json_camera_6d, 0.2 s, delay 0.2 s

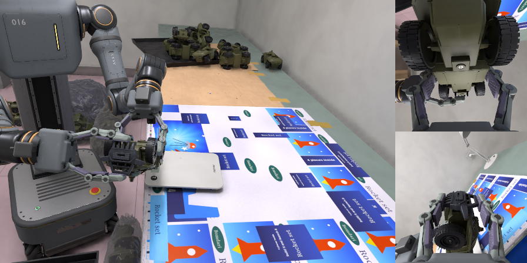R -147 48 537, 99 11 -4, -11 99 -4, 58. L -133 39 649, -5 89 -46, 100 4 -3, 81. Camera 1171, 9 -86 -50
{"right": {"position": [-0.147, 0.048, 0.537], "rotation": [-0.037, -0.049, -0.998, -0.107, 0.993, -0.045], "gripper": 0.058}, "left": {"position": [-0.133, 0.039, 0.649], "rotation": [0.006, 0.462, 0.887, 0.999, 0.044, -0.029], "gripper": 0.081}}

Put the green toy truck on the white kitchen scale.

{"right": {"position": [-0.147, 0.048, 0.547], "rotation": [-0.030, -0.048, -0.998, -0.103, 0.994, -0.045], "gripper": 0.049}, "left": {"position": [-0.133, 0.038, 0.649], "rotation": [0.006, 0.464, 0.886, 0.999, 0.043, -0.029], "gripper": 0.071}}
